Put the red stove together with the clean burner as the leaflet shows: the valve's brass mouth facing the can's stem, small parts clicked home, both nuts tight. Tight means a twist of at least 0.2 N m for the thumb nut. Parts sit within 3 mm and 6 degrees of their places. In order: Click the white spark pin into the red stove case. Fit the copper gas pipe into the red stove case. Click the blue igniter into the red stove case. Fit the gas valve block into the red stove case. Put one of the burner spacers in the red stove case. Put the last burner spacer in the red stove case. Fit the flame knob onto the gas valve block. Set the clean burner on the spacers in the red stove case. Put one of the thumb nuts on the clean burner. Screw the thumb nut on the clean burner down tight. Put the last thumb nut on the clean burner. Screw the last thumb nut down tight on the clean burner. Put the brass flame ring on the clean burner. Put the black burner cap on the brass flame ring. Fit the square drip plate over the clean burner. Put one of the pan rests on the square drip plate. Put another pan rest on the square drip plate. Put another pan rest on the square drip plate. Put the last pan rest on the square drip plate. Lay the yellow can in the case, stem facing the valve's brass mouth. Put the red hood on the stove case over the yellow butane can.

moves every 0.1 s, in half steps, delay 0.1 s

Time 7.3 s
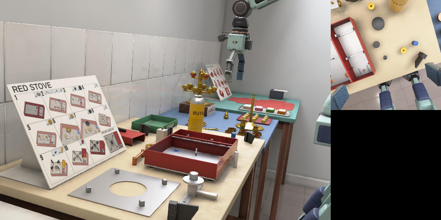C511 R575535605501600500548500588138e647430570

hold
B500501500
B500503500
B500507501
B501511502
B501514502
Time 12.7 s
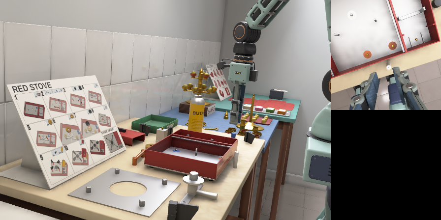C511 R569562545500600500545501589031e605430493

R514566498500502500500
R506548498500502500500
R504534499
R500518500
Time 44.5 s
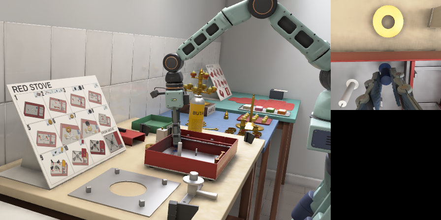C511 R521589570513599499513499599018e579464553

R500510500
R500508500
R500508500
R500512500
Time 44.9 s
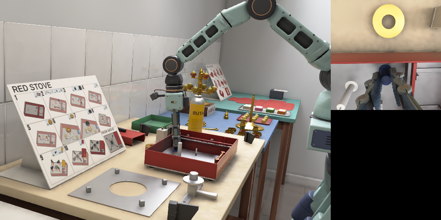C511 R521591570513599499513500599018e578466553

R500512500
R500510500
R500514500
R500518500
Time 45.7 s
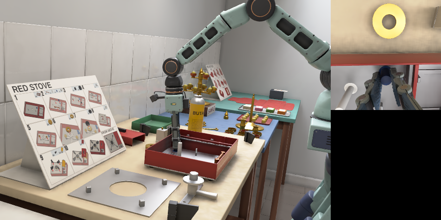C511 R521592570513599499513500599018e577467553

R501504502
R501500502
R501498502
hold
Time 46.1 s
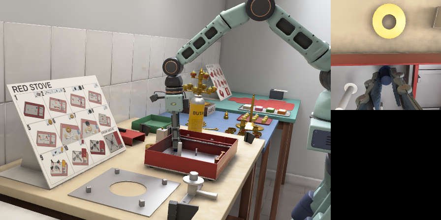C511 R521592570513599499513500599018e577466553

hold
R500496500
hold
hold
R500500500
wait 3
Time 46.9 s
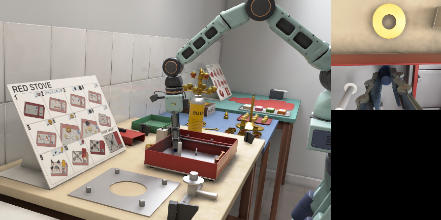C511 R521592570513599499513500599018e577466553

R500500500500500500513
hold
hold
hold
R500498500
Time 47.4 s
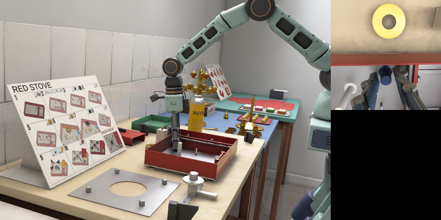C511 R521592570513599499513500599032e577466553

R500482500
R501460502503500501500
R503438501503504501500
R501428502502510499500
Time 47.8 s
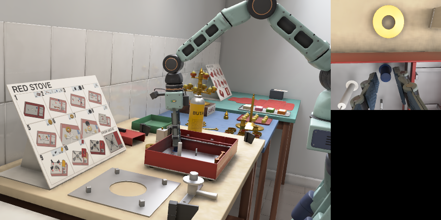C511 R521586570513599500514499599032e581462553

R495440512503530501500
R490460522505552503500
R488476535507564502500
R482484542508566504500
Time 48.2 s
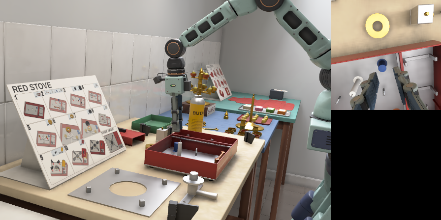C511 R521575573511599499535497594032e584458552

R483492545506566504500
R483496545506564504500
R484498547505564503500
R482498548506566504500
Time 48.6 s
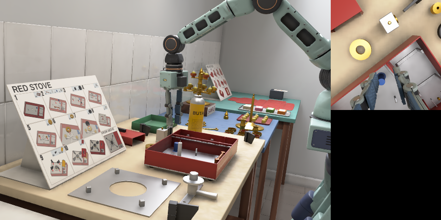C511 R516573583508600500579494561032e581461553

R482500548504566505500
R483500545504566505500
R483502545504566505500
R483506544504564505500
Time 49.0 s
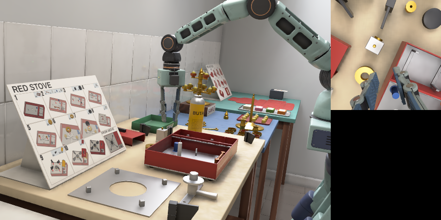C511 R513573594505600500599496515032e578465555

R483506544501560504500
R487508538501552504500
R491510530501544504500
R492512520501536504500
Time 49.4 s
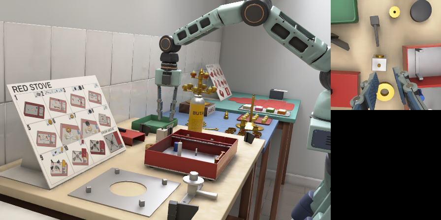C511 R510574602502600500596498472032e575470558

R494514513501528502500
R496512508501520502500
R499506503501510502500
hold
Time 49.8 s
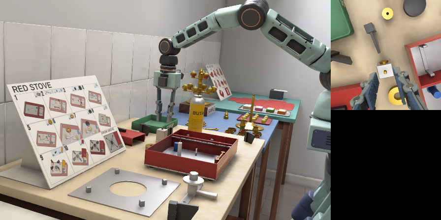C511 R508577605500600500589500454032e574472558

hold
R497508499500502500521
R497518499e492514494
R497522499499502498500
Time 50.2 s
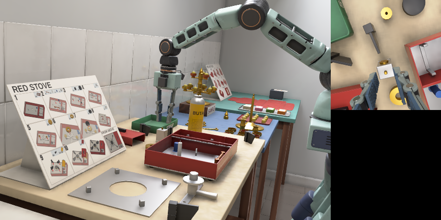C511 R508578605500600500588500453036e573473557

R497520497499504498500
R498526501
R500534500
R500534500
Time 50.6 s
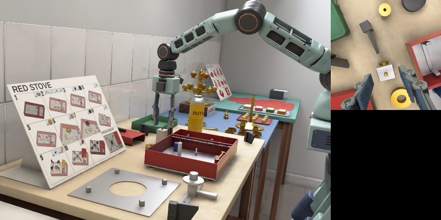C511 R508583605501600500587499451053e571477558

R500530500
R500526500
R500520500
hold
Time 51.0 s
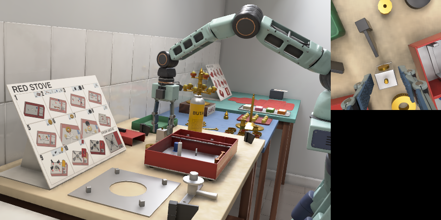C511 R508590605501600500587499452053e570480558

hold
R500500500
hold
R500500500500500500471
hold
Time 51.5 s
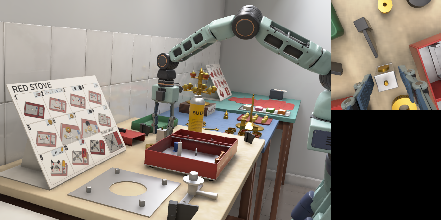C511 R508590605501600500587499452053e570480558

hold
hold
hold
hold
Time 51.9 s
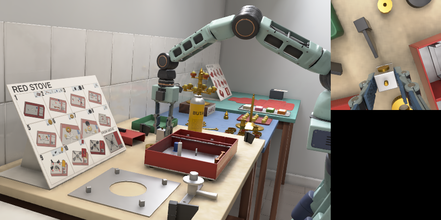C511 R508590605501600500587499452035e570480558

R500498500
R500482500
R500460500500498500500
R503438497500490500500
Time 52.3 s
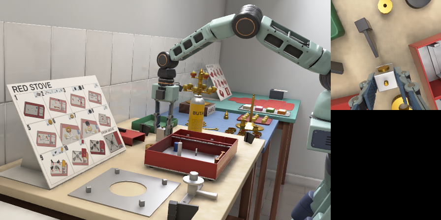C511 R508586605501600500588499452035e571477558

R511426494500476500500
R535424484500458500500
R560432472500444500500
R581450463500438500500
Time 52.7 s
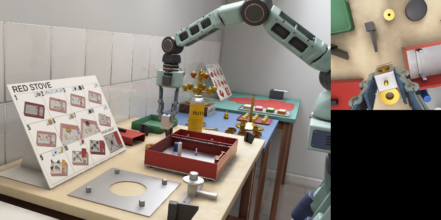C511 R515571601500600500598500479035e580463555

R591466458501436497500
R595480456501434497500
R595486456499436498500
R597492456499436498500
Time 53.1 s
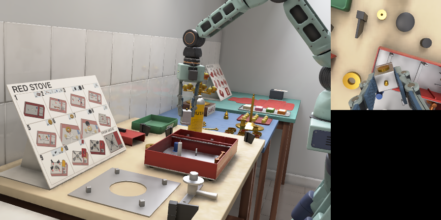C511 R532566593499600501598500522035e592450552

R597494456501436497500
R593500457501436496500
R591504458499438496500
R584506462499444498500
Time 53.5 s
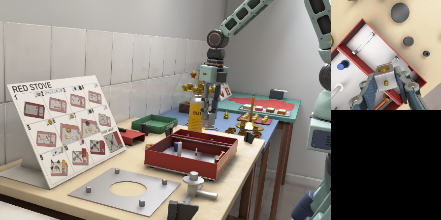C511 R556566582500600501572499569035e613436551

R577508466499450498500
R560514472499458498500
R546518479499466498500
R529520486499476498500
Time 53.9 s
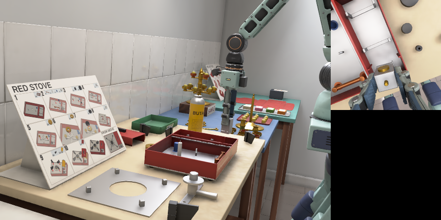C511 R570569575500600501546499589035e623433551

R517520493499482498500
R506512498
R502504499
hold
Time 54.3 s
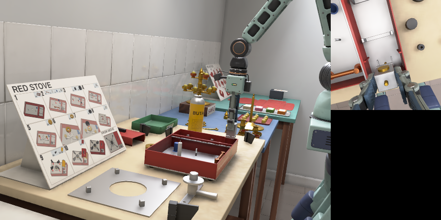C511 R572572575501600500538499592035e622433552

hold
R499506498
R497512499
R497524499502500499500
R500532500
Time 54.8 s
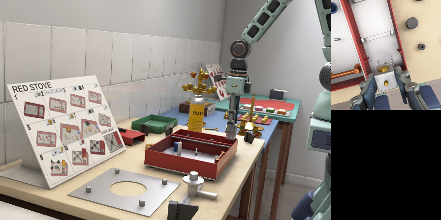C511 R571574574501600501539499592035e619434552

R502536499500500500500
R500532500
R498528501
R500522500
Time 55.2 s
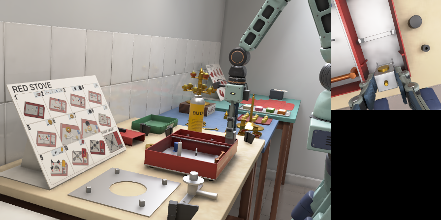C511 R572581574501600501539499592035e612437553

R500512500
hold
R500498500
hold
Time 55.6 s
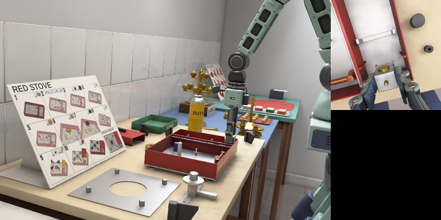C511 R572584574501600501539499592035e611438553

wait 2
R500500500
R501502502
R501504502
R500508500
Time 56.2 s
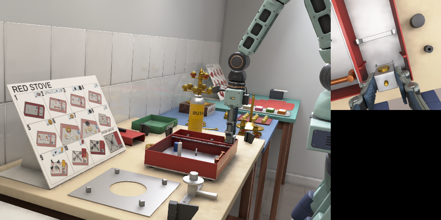C511 R572584574501600501539499592035e611438554

R500510500
R500510500
R500508500
R500510500
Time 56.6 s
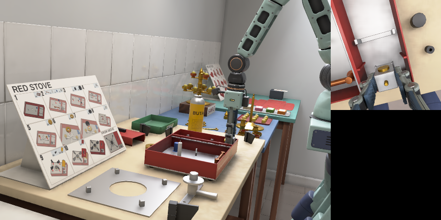C511 R572586575501600501539499592035e608439554

R500510500
R500510500
R500512500
R500516500
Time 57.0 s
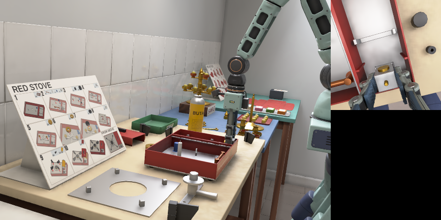C511 R572587575501600501539499592035e607439555

R500518500e483510499
Re483510499
hold
R500510500
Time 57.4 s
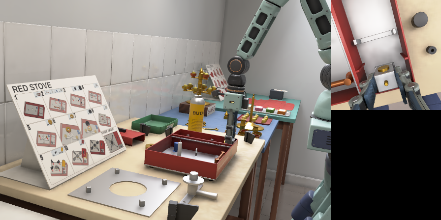C511 R572587575501600501539499592035e607440554

R500506500
R500500500
R500496500
hold
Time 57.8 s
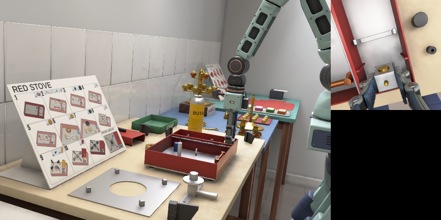C511 R572587575501600501539499592035e607439554

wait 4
R500500500
hold
hold
hold
R500500500500500500519
hold
hold
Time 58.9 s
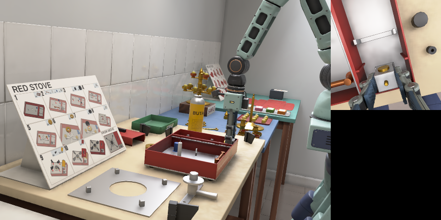C511 R572587575501600501539499592035e607439554

hold
hold
hold
R502492499
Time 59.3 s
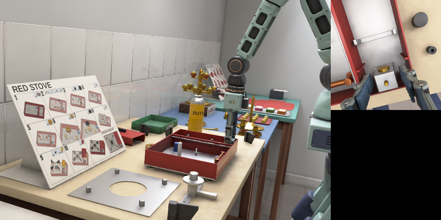C511 R572587575501600501538499592054e607439554

R502472499
R502452506
R504440520500502500500
R510444545500504500500
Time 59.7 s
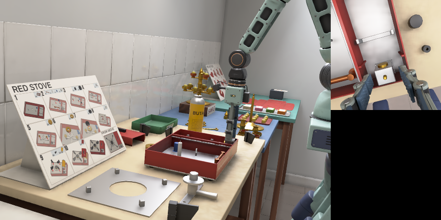C511 R572578576500600501539499592054e615435553

R520470582500506500500
R525502603500508500500
R523530602500508500500
R519546578500506500500
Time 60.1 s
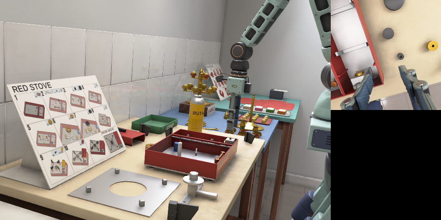C511 R577577595500600500544500590054e616436561

R511554547500504500500
R506554525502504499500
R503546510502504499500
R501532504
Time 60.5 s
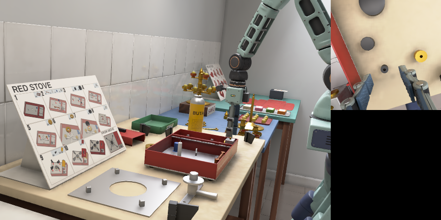C511 R579587602501600500546500589054e609441568

hold
R500502500501500502500
hold
hold
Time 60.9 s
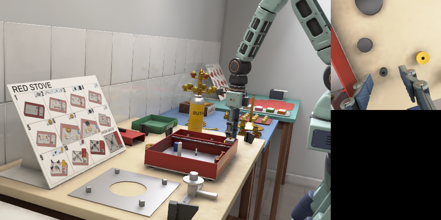C511 R579590603500600500547500588054e606443570

R498514494500500500481
R496526489
R498530492
R499526498
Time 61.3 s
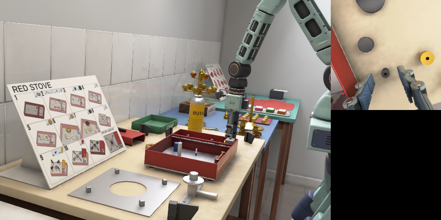C511 R578594601500600500547500588037e603445572

R500522500
R500516500
R500510500
hold
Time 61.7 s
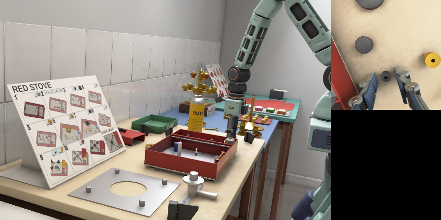C511 R578598601500600500547500588035e601447574

R500500500
hold
R500500500500500500473
hold
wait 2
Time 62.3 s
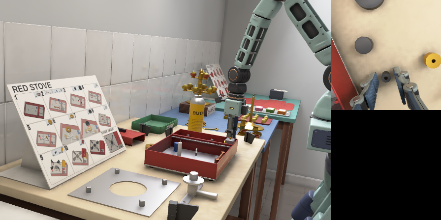C511 R578598601500600500547500588021e601447574

hold
hold
R500496500
R500480500
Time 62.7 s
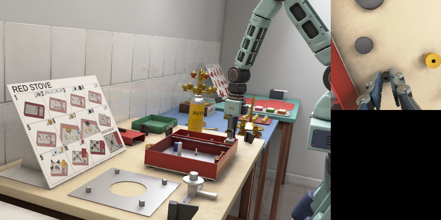C511 R578598601500600500547500588016e601447574

R499458498
R496432495500494500500
R490416489500488500500
R467416462499478498500
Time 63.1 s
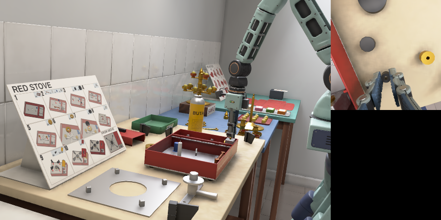C511 R578587601499600500544500590016e610440566

R441428435501470497500
R422452414501468497500
R413474406499468498500
R410490405498466501500
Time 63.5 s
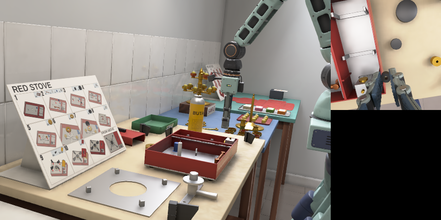C511 R564573586500600501524499597016e613437556

R413502406498468501500e459518465
R424514413498472501500e453524467
R430526422500472500500e452528476
R448538443501476502500e453530486
